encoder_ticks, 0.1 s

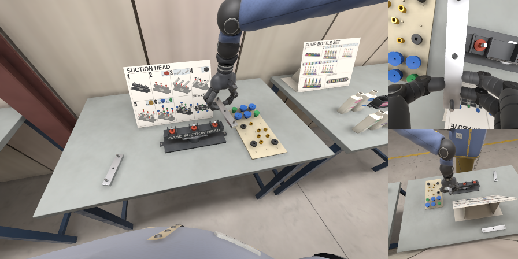R joints 118 22 -113 111 -71 21 58, 685 -28 127, -1 -2 -100, -48 88 -1, 24, tips 0 -24 158, 15 22 160, -15 22 159. Torso joints 614. Base. Camera 134 9 576, 65 10 -76, 16 -99 0
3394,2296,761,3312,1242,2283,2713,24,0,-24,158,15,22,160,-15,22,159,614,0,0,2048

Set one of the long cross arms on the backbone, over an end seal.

3392,2279,790,3340,1236,2296,2838,9,0,-10,151,15,8,153,-15,9,153,612,0,0,2048
